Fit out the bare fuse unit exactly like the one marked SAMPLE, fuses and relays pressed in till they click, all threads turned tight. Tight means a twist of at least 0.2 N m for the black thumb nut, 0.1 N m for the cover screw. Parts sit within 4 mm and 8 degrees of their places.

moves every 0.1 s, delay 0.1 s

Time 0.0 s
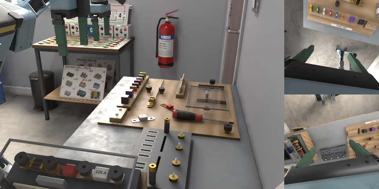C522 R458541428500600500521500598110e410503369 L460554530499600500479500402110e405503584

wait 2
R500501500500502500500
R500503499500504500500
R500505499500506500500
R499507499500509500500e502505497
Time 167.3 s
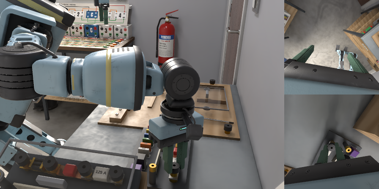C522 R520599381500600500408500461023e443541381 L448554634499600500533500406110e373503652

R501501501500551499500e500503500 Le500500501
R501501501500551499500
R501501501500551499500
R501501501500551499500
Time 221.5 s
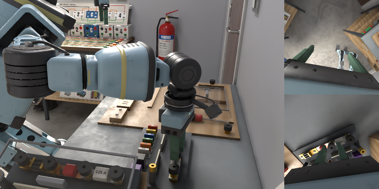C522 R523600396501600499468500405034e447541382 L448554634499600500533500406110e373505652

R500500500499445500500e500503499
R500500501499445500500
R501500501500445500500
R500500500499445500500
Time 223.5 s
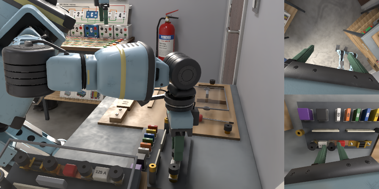C522 R524600396501600500498500600034e447540382 L448554634499600500533500406110e373505652

R500500500501545500500
R500500500501554500500
R500500500501555500500
R500500500501555500500
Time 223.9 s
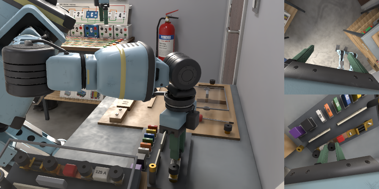C522 R524600396501600501558499581023e447540382 L448554634499600500533500406110e373505652

R500500501501555500500
R500500501502555499500
R500500501502555499500
R501500501501555500500
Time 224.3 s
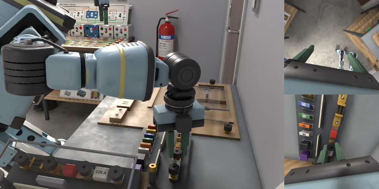C522 R523600396502600501599498513023e447539382 L448554634499600500533500406110e373505652

R501500501501555500500
R501500501501555499500
R501500500501555499500e498502499
R501500500501555499500
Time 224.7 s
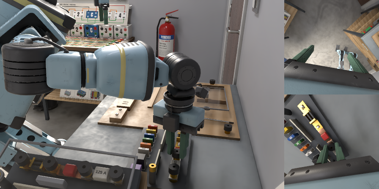C522 R523600396501600500577499436023e447539382 L448554634499600500533500406110e373505652

R501500500501555499500
R502500500501555499500
R502500500501555499500
R502500500501555499500
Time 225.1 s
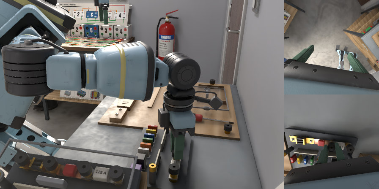C522 R523600396501600500505500400023e447540382 L448554634499600500533500406110e373505652

R501500500501555499500
R501500500501555499500
R501500500501555499500
R501500499501555499500
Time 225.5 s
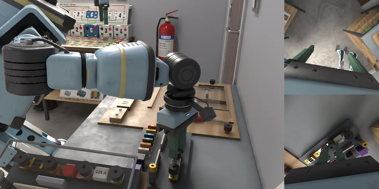C522 R523600396501600499430500428023e447539382 L448554634499600500533500406110e373505652

R501500499501555499500
R501500499501555499500
R501500499501555499500e500505499
R501500499501555499500
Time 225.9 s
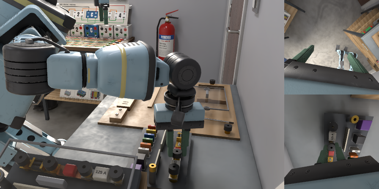C522 R523600396501600500400501502023e447539382 L448554635499600500533500406110e373505652

R501500499501555500500
R500500499501555500500
R500500500501551500500
R500500500500532500500
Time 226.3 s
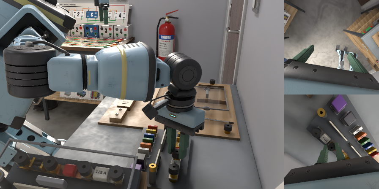C522 R523600396500600500433500574023e447541382 L448554635499600500533500406110e373505652

R500500500500512500500
hold
hold
R500500500500477500511
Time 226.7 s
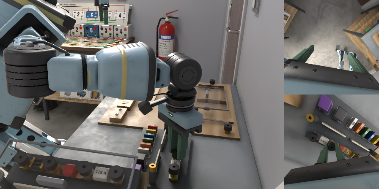C522 R523600396500600500449500586023e447541382 L448554634499600500533500406110e373505652

R500500500500454500500
R500500500500446500500
R500500500500445500500
R500500500500445500500
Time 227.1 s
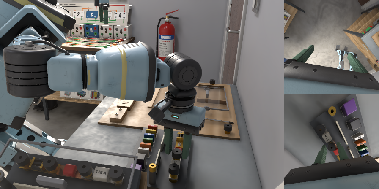C522 R523600396500600501408500539034e447540382 L448554634499600500533500406110e373505652

R500500500499445500500
R500500500499445500500
R500500500500445500500
R500500500500445500500
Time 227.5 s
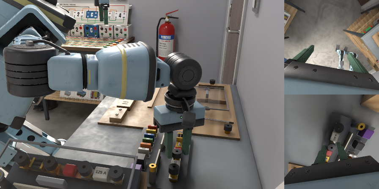C522 R523600396500600500409500458034e447540382 L448554634499600500533500406110e373505652

R500500499500445500500
R500500500500445500500
R500500500499445500500
R500500500499445500500
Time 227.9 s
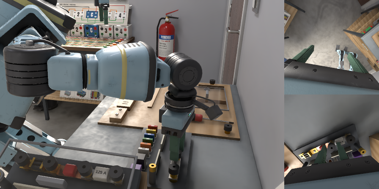C522 R523600396500600501469501405034e447540382 L448554634499600500533500406110e373505652

R500500500500445500500
R500500500500446500500
R500500500500446500500
R500500500500445500500e500504499
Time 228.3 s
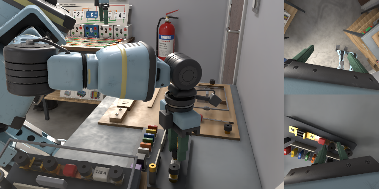C522 R523600396500600500548500412034e447540382 L448554634499600500533500406110e373505652

R500500500500445500500
R501500500499445500500
R500500500499445500500
R500500500500445500500
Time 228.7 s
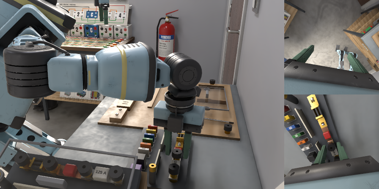C522 R524600396500600500597500476034e447541382 L448554634499600500533500406110e373505652

R500500500500445500500
R500500500499445500500
R500500500499445500500
R500500500500445501500
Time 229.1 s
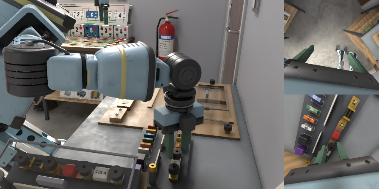C522 R524600396501600500584499555034e447540382 L448554634499600500533500406110e373505652

R500500500500445501500
R500500500500445500500
R500500500499449500500
R500500500499468500500
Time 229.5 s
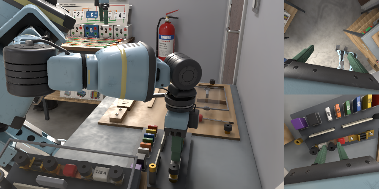C522 R524600396501600500517499599034e447540382 L448554634499600500533500406110e373505652

hold
hold
hold
R500500500500523500487
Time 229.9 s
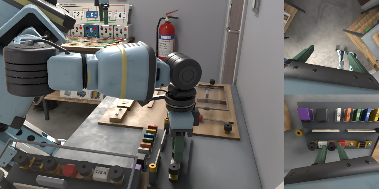C522 R524600396501600500499500600034e447540382 L448554634499600500533500406110e373505652

R500500500501546500500
R500500500501554500500
R500500500500555499500e499502499
R500500500500555499500
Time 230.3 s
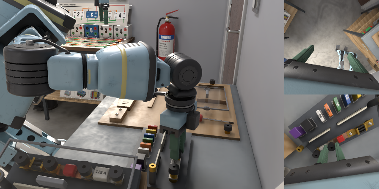C522 R523600396500600500558500581023e447540382 L448554634499600500533500406110e373505652

R500500500501555499500
R500500500501555500500
R500500501501555500500
R500500501501555499500
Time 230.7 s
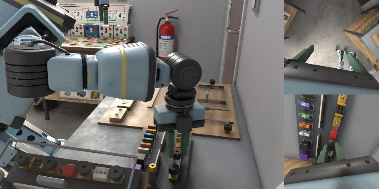C522 R523600396500600500599500512023e447540382 L448554634499600500533500406110e373505652

R501500501500555499500
R501500500500555499500
R501500500501555499500
R501500500501555499500
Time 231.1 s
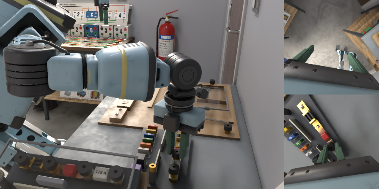C522 R523600396500600500576500435023e447540382 L448554634499600500533500406110e373505652

R501500500500555499500
R501500500500555499500
R501500500500555499500
R501499500500555499500e500504499
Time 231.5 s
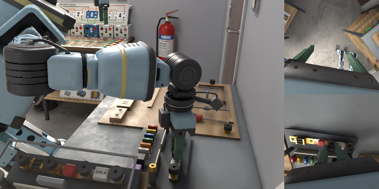C522 R523600396500600500505500400023e447540382 L448554634499600500533500406110e373505652

R501499500500555499500
R501499500500555499500
R501499500500555499500
R501499499500555499500
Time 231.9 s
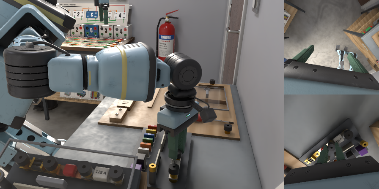C522 R523600396500600500430500429023e447541382 L448554634499600500533500406110e373505652

R501499499500555499500
R501499499500555499500
R501499499500555499500
R501499499500555499500
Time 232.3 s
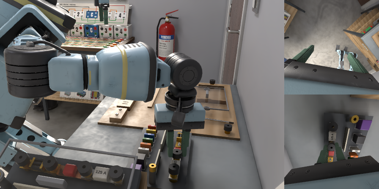C522 R523600396500600500400500503023e448541382 L448554634499600500533500406110e373505652

R500499499500555499500
R500499499500555499500
R500499499500551499500
R500499499500532499500
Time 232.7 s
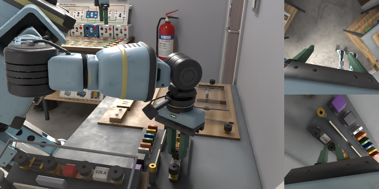C522 R523600396500600500433500575023e447540382 L448554634499600500533500406110e373505652

hold
R500499500500502500500
hold
hold
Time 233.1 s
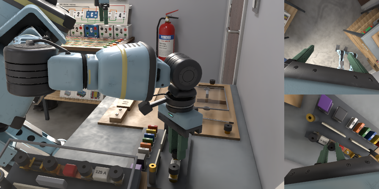C522 R523600396500600500449500586023e447540382 L448554634499600500533500406110e373505652

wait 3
R500498500
hold
hold
R500498500500477500511
R500498500500454500500
R499499500500446500500
R500501500500445500500
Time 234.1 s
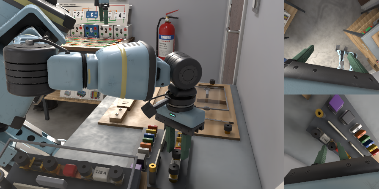C522 R524600396500600501424500565034e447540382 L448554634499600500533500406110e373505652

R500501500500445500500
R500501500499445500500
R500500500499445500500e500505499
R500500500500445500500
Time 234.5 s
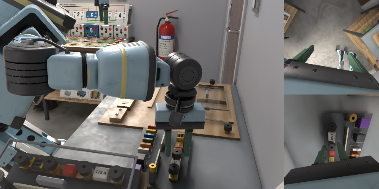C522 R523600396500600501401500488034e447540382 L448554634499600500533500406110e373505652

R500500500500445500500
R499500500500445501500
R500499500500445500500
R500500500500446500500
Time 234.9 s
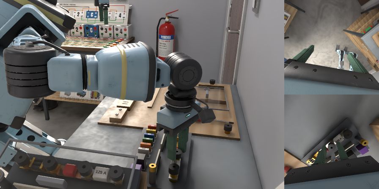C522 R523600396500600501442500419034e447541382 L448554634499600500533500406110e373505652

R500500500500446500500
R500501500500445500500
R500500500500445500500
R500499500500445500500
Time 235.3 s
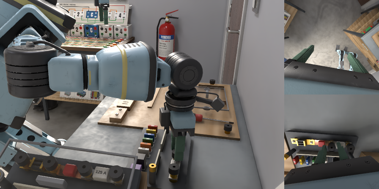C522 R523600396499600501519501402034e448541382 L448554634499600500533500406110e373505652

R500500500500445500500
R500501500500445500500
R500500500500445500500
R500500500500445500500
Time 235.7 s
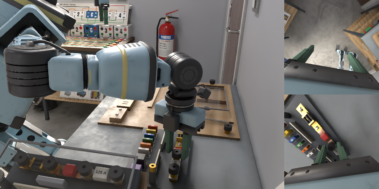C522 R523600396499600500585501447034e448540382 L448554634499600500533500406110e373505652

R500500500499445500500
R500500500499445500500
R500500500500445500500
R500500500500446500500
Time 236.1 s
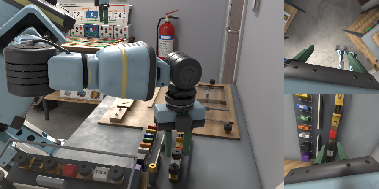C522 R523600396500600499596500527034e447540382 L448554634499600500533500406110e373505652

R500500500500446500500e500504499
R500500500500445501500
R501500500500445501500
R500500500500449500500
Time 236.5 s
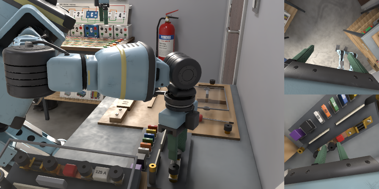C522 R524600396500600500546500589034e447541382 L448554634499600500533500406110e373505652

R500500500500468500500
R500500500500488500500
hold
hold
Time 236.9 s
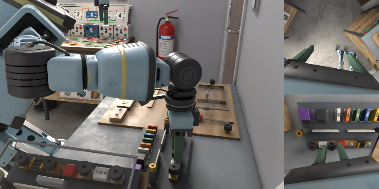C522 R524600396500600500499500600034e447541382 L448554634499600500533500406110e373505652

hold
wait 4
R500500500500523500487
R500500500500546500500
R500500500500554500500
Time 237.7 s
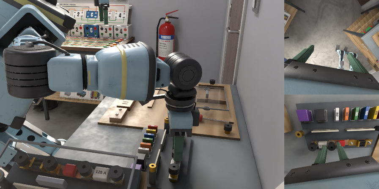C522 R524600396500600500512500599025e447541382 L448554634499600500533500406110e373505652

R500500500500554500500
R500500501500555500500
R500500501501555500500
R500500501501555500500
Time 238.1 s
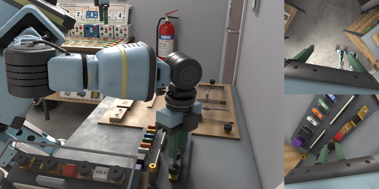C522 R523600396500600500580500559023e447541382 L448554634499600500533500406110e373505652

R500500501500555500500
R500500501500555500500
R500500501501555499500
R501500501501555499500
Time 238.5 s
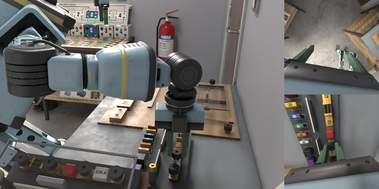C522 R523600396500600500598500481023e447540382 L448554634499600500533500406110e373505652

R501500501500555500500
R501500501500555500500e501502500
R501500501501555499500
R501500501501555499500
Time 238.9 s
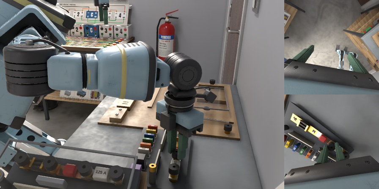C522 R523600396500600500553500415023e447540382 L448554634499600500533500406110e373505652

R501500501501555500500
R501500500501555500500
R502500500500555499500e500504499
R502500500500555499500
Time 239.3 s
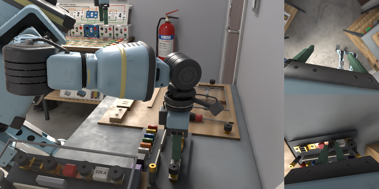C522 R523600396500600501474501403023e447539382 L448554634499600500533500406110e373505652

R502500500501555499500
R501500500501555500500
R501500500500555500500
R501500500500555499500
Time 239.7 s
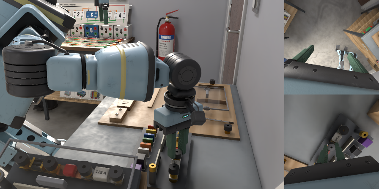C522 R523600396500600501412501453023e447540382 L448554634499600500533500406110e373505652

R501500499500555499500
R501500499501555500500
R501500499501555500500
R500500500500555500500
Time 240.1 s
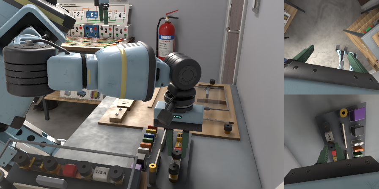C522 R523600396500600500406500533023e447540382 L448554635499600500533500406110e373505652

R500500500500551500500
R500500500500481500500
hold
R500500500500474500500
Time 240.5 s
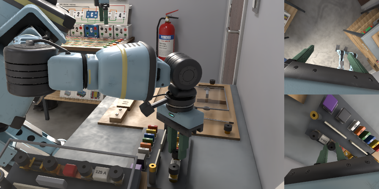C522 R523600396500600500431500572024e447540382 L448554634499600500533500406110e373505652

hold
hold
R500500500500505500490
R500500500500509500490
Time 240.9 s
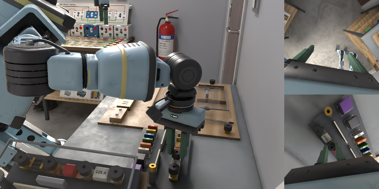C522 R523600396500600500416500555023e447540382 L448554634499600500533500406110e373505652

R500500500500511500490
R500500500500511500500
R500500500500508500500
hold
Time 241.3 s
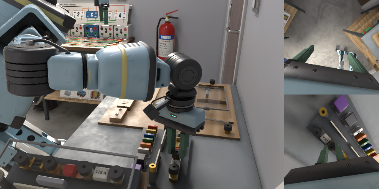C522 R523600396500600500424500566022e447540382 L448554634499600500533500406110e373505652

hold
R500500500500502500520
hold
hold
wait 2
